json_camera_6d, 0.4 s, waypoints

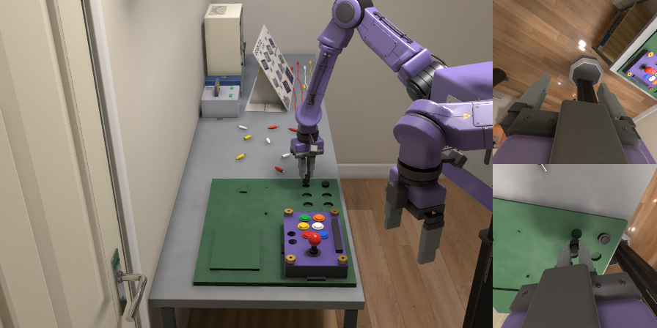R 193 29 1803, 2 87 49, 96 -16 24, 17. L 281 128 967, 2 87 49, -32 -46 83, 94. Base. Camera 982, -2 -87 -49
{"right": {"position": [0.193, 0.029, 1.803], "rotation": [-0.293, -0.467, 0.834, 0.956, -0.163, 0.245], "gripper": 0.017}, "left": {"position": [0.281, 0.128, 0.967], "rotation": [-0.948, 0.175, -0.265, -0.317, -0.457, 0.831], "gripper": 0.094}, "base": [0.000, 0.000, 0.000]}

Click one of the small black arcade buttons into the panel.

{"right": {"position": [0.160, 0.071, 1.643], "rotation": [-0.453, -0.425, 0.784, 0.891, -0.244, 0.382], "gripper": 0.000}, "left": {"position": [0.281, 0.129, 0.966], "rotation": [-0.948, 0.175, -0.265, -0.317, -0.457, 0.831], "gripper": 0.094}, "base": [0.000, 0.000, 0.000]}
